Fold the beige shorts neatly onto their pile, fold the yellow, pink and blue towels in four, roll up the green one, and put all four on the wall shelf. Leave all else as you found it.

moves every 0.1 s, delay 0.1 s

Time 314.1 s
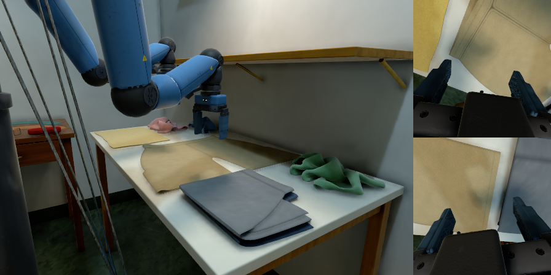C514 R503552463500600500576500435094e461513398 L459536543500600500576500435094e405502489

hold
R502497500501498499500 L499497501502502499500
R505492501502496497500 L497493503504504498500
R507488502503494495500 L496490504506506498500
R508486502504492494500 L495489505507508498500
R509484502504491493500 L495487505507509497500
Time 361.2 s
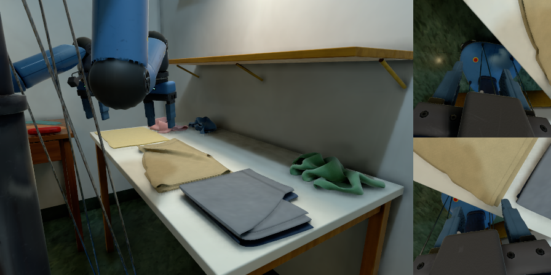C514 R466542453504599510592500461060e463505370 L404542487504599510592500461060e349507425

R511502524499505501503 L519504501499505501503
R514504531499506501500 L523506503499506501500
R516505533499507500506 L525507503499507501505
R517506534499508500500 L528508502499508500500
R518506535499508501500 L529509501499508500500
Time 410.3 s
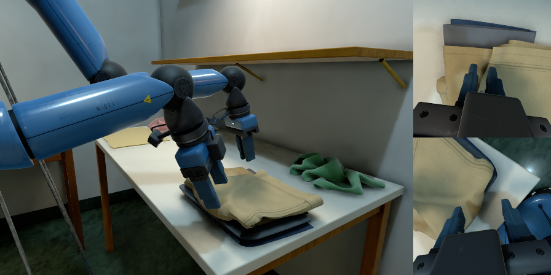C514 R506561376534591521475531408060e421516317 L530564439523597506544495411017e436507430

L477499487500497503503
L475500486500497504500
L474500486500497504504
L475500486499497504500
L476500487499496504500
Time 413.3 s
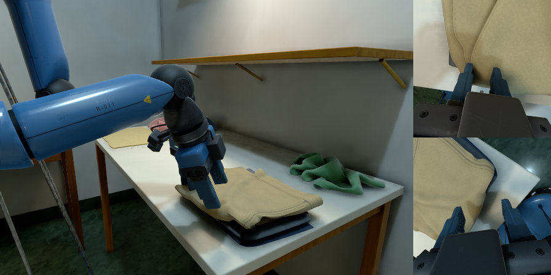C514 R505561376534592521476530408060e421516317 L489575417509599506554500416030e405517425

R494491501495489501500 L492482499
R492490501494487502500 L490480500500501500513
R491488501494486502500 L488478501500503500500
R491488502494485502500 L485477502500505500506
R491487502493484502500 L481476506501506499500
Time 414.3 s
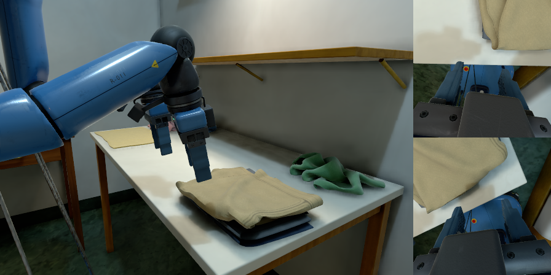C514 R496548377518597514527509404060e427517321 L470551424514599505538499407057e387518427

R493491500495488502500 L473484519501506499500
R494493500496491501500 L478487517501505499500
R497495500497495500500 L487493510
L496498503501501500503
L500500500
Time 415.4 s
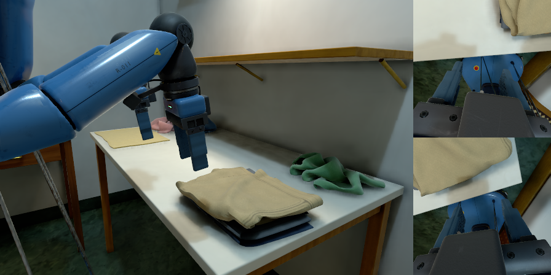C514 R493544378515599509542502409060e430518323 L459545432517598505529500404060e375517426

B503506505
R500500501 B505513510
B508520515
B511527521
B514533526
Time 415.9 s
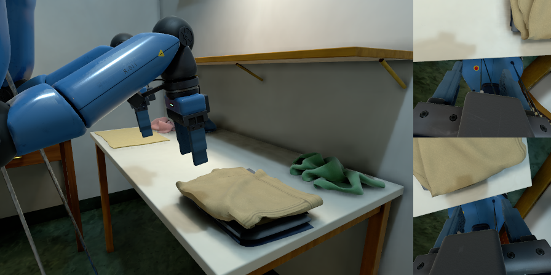C514 R493544388514598510545503411060e431518330 L456544441516598506533500406060e373517431

B516539530
B517544534
B519549539
B521553542
R499500501500500500500 B522557544
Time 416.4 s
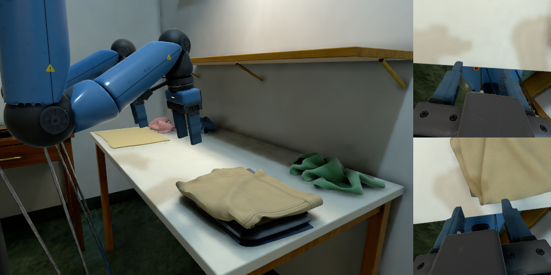C514 R488544426513599512556503417060e434518358 L445545474516598508545500411060e364517452

B523562547
B524564549
B525565551
R499499500 B525566552
B525566551
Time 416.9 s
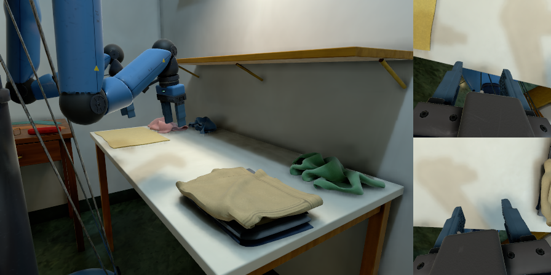C514 R472545479510599514570503429060e432518401 L420545519514598510561500421060e346517481

B525566551
B525565551
B524563549
B523560546
B522557544
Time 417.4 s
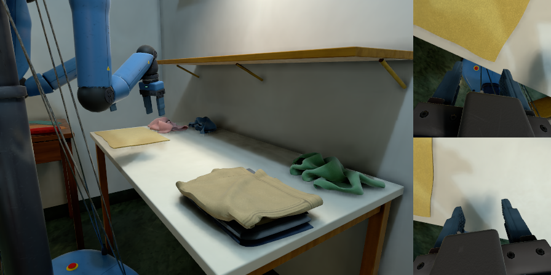C514 R445545530507599515583502444060e421518446 L387545558512598513575500434060e321517507

B521552541
B519548538
B517543534
B515538529
B513532525
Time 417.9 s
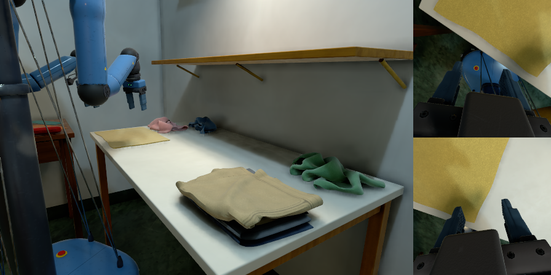C514 R419545564505599516590502456060e406518479 L357545584510598514584500445060e298517524

B510525520
B508518515
B505511509
B502505504
hold
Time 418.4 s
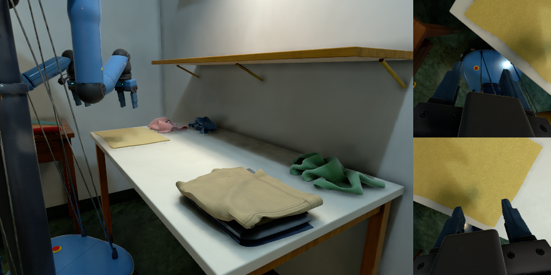C514 R407544576504599516592502462060e398518493 L344545593509598515587500450060e287517530

hold
hold
hold
hold
R506503512499504500500 L509504498499503501500
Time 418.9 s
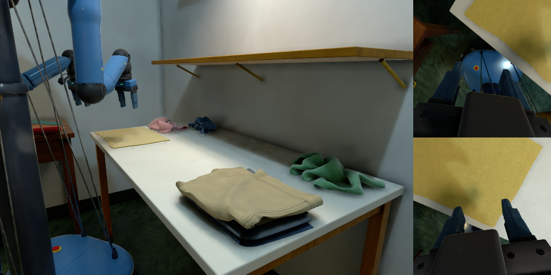C514 R407544576504599517592503462060e398518493 L344545592509598515587500450060e287517530

R513507524498507501497 L519509495498506501497
R517510531498510502500 L525512493498508502500
R518513534498511502500 L527514494498509502500
R518515536497512502496 L527516493497510502500
R518516536497514502497 L528518492497510502496
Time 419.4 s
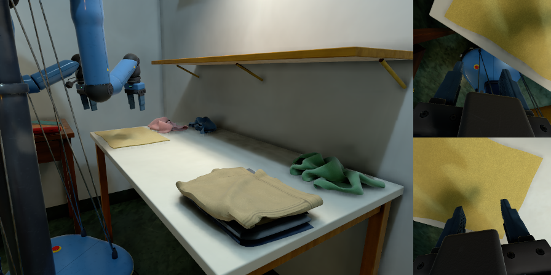C514 R413549588504599513586503449057e399518506 L354550590507599512581501441058e290518536

R518518534497515501500 L527520492497511502500
R516520532497515501500 L525522493496512503500
R514522529497515502500 L522523494496513503500
R512523526497516502496 L520523495497513502496
R509524521496516502500 L515524496497512502500
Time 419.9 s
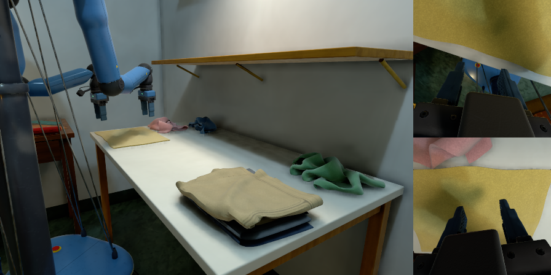C514 R423561608502600504567502426050e404514527 L369563585503600504564501423050e299518543

R506525516497514502500 L511524497497511502500
R503525511499508501500 L508523498498507501500
R502524508 L505523499
R501524507 L504522499500500500500
R501523505 L504521499
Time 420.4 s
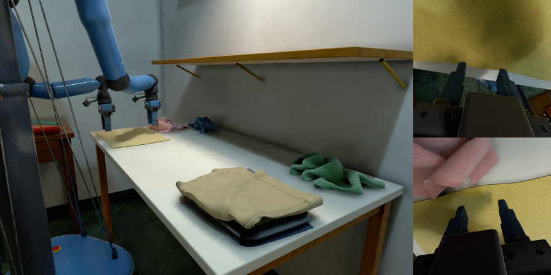C514 R426575615500600500554500416050e407510537 L374576584500600500553500415050e304518546

R500521504 L502519500
R500518502500500500500 L501516500
R500510500 L500509500
R500502500
hold
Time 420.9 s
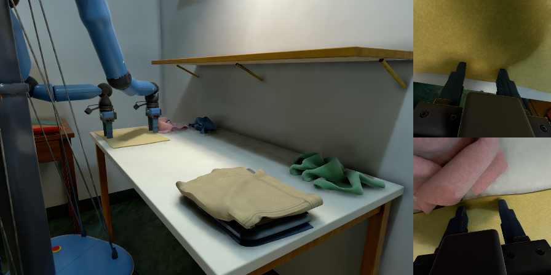C514 R426584617500600500554500416050e408509541 L375584584500600500553500415050e305518546

hold
R500500500 L500500500
R500502500 L500502500
R500503500 L500503500
R500503500 L500503500
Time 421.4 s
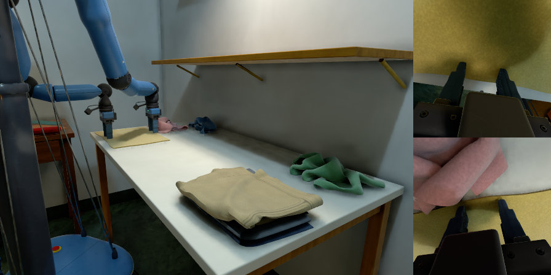C514 R426585617500600500554500416050e408509541 L375585584500600500553500415050e305518546

R500502500 L500503500
R500502500 L500503500
R500503500 L500504500
R500504500 L500504500
R500504500 L500504500
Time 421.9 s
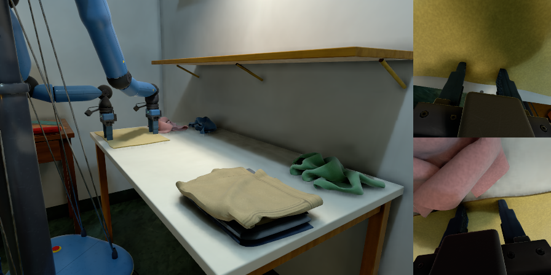C514 R426586617500600500554500416050e408508541 L375586584500600500553500415050e305518546

hold
R500503499500500500492 L500504500500500500492
R500504499
hold
L500503500
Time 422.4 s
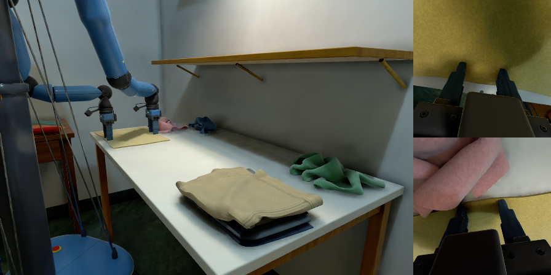C514 R426586617501600500554500416050e408508541 L375586584500600500553500415050e305518546

hold
hold
R500503499499500500494 L500503500499500500494
hold
R500504500500500501493 L499504500500500500493
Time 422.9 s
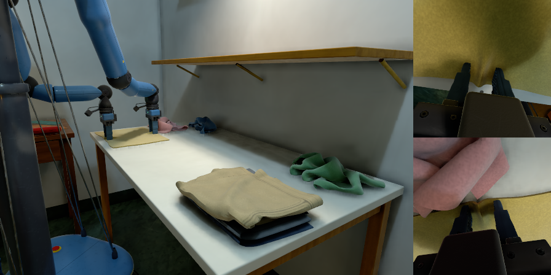C514 R426586617501600500554500416037e408508542 L375586584500600500553500415037e306518546

hold
R500503499
L499503500
R500504499499500500494 L499503500499500501493
hold
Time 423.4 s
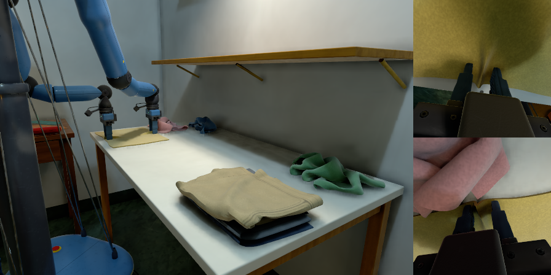C514 R426586617500600500554500416025e408508542 L375586584501600500553500415024e305518546

R500504499500500500493 L499504499500500500494
hold
R500504499500500500492 L499504500500500501492
hold
R500504499499500500496 L499504500499500500496
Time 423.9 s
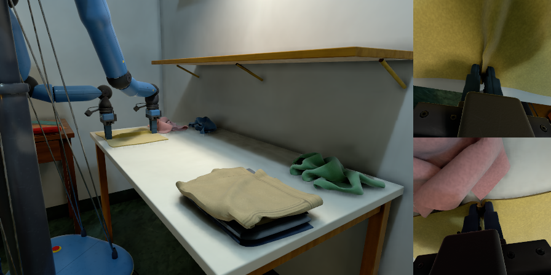C514 R426586617500600501554501416012e408508542 L375586584500600501553500415011e305518546

hold
hold
R500503499
L499504500500500501500
R500504499
hold
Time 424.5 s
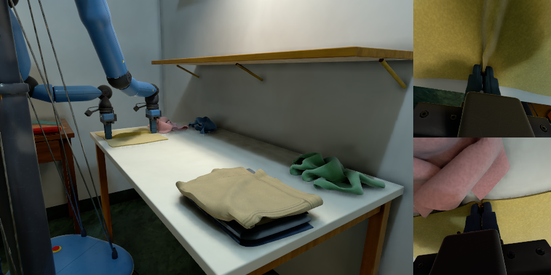C514 R426586617500600500554500416007e408508542 L375586584500600500553500415007e305518546

hold
hold
hold
hold
hold
R500505499
hold
R500504499
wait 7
R500505499
hold
hold
R500504499
hold
hold
hold
R500505499
hold
R500504499
hold
hold
hold
R500505499
hold
hold
hold
R500504499
hold
hold
hold
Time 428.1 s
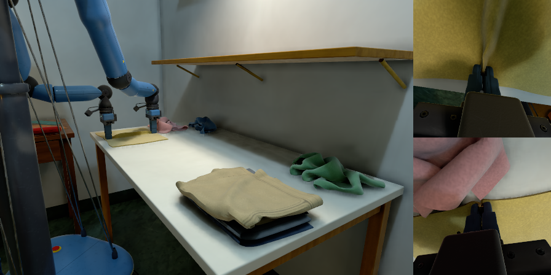C514 R426586617500600500554500416007e408508542 L375586584500600500553500415007e306518546

R500505499
hold
hold
hold
R500504499
hold
hold
R500505499
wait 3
R500504499
hold
hold
R500505499
hold
hold
R500501499500500500500 L499500500
R500497500 L499496500500500501500
R500494501501500501500 L498493500
R500491501 L498490501501500501500
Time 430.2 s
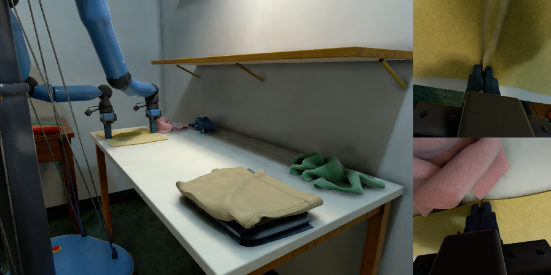C514 R426586617500600500554500416006e408509541 L375586584500600500553500415006e305518546

R499488501501500501500 L498489501
R498487502 L498488502501500501500
R498487503501500501500 L497487503502500501500
R498487504502500501500 L498486504
R498486504 L497486503501500501500
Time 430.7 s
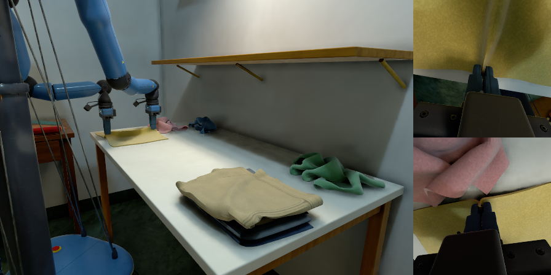C514 R426579618498600502554503416006e408509540 L374579585498600503553503415006e305518546

R497484504501500501500 L497484504501500501500
R496483505503500501500 L496483505503500502500
R495482506504500501500 L495482507504500502500
R494481508504500502500 L493481508504500502500
R493479511504500502500 L492480510504500502500
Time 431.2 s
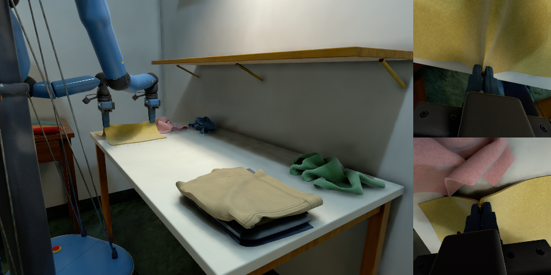C514 R424571621497600507553508416006e407510539 L372570588496600507553508416006e304518546

R492478513504500502500 L491479512504500501500
R491478514504500502500 L490478514505500502500
R490478514504500501500 L490478515505500502500
R489478515505500501500 L490478516505500502500
R488479516505500502500 L489480516504500502500
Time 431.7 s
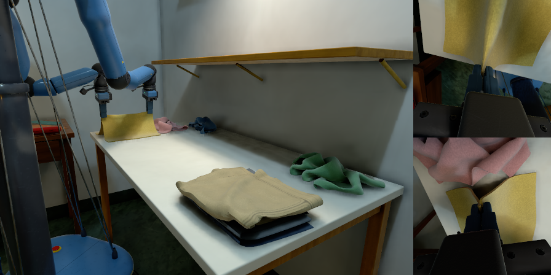C514 R419559628494599515553516417006e407509541 L367558595493599515553516417006e304518546

R488481516505500502500 L489481515504500502495
R489483516505500502500 L489482516505500502500
R489484516505500502500 L489484516505500502500
R488485517505500502500 L488485517505500502500
R487485518505500503500 L487485519506500503500
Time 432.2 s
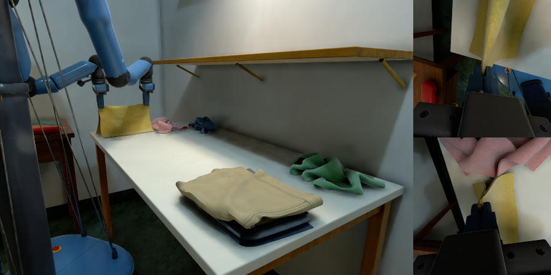C514 R413548637490597524552525419006e406507545 L361548604490597523552525418006e305518547

R487486519505500503500 L487486519506500503500
R487487519505500502500 L487487518505500502500
R488489516505500502500 L489489516505500502500
R491490514505500502500 L491491514505500502500
R493494510504500502500 L493493510505499502500
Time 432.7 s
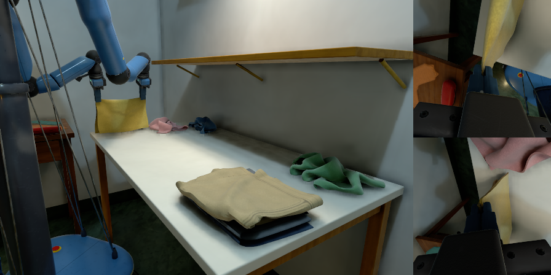C514 R406541647486594533551535421006e405504550 L354541614487594532551534421004e306518548

R495496507504500502500 L495496507504500502500
R497498504503500501500 L497498504503500502500
R499499502502500500500 L498499502502500501500
R499499501 L499499501
R499500501501500500500 L499500501501500500500
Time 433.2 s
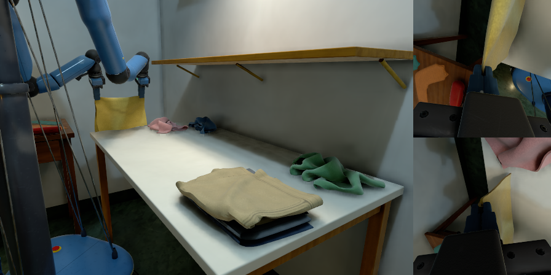C514 R404539650484591538550541424006e404503551 L352539618484591537550540423004e305518548

hold
L500500500501500501500
hold
L500499500
hold
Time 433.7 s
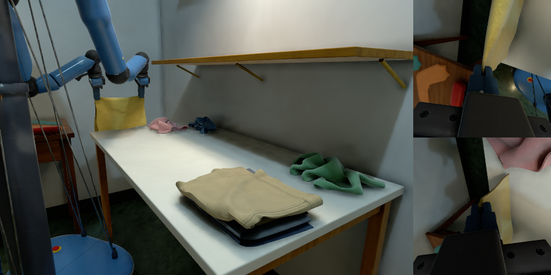C514 R404539651484591539550541424006e404504550 L352539618484591538550541424004e305518548

hold
hold
L500500500
hold
hold
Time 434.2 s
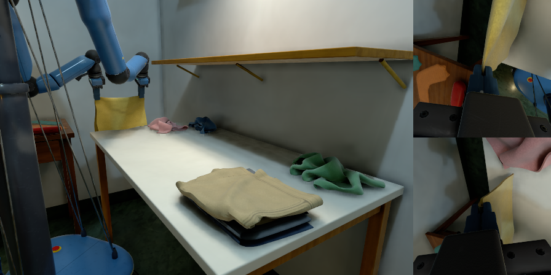C514 R404539651484591539550541424006e404504550 L352539618484591538550541424004e305518548

hold
hold
hold
hold
hold
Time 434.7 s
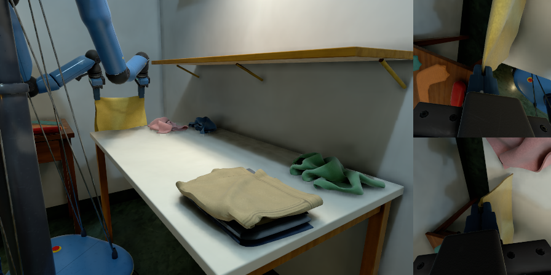C514 R404539651484591539550541424006e404504550 L352539618484591538550541424004e305518548

hold
hold
hold
hold
hold
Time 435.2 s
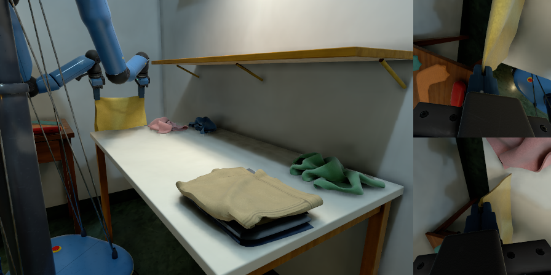C514 R404539651484591539550541424006e404504550 L352539618484591538550541424004e305518548

hold
hold
hold
hold
R501500498501500501500 L501500498
R502500497 L502501497501500501500
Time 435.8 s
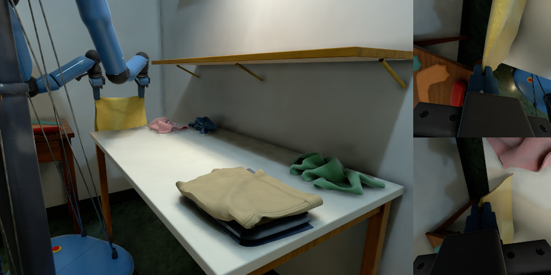C514 R404539651484591539550541424006e404504550 L352539618484591538550541424004e305518548

R502501496501500501500 L502501496
R502501496501500502500 L503501495502499501500
R503502495501500502500 L503502495502499502500
R504502494501500502500 L503503494501500502500
R504504494 L504504494501500502500
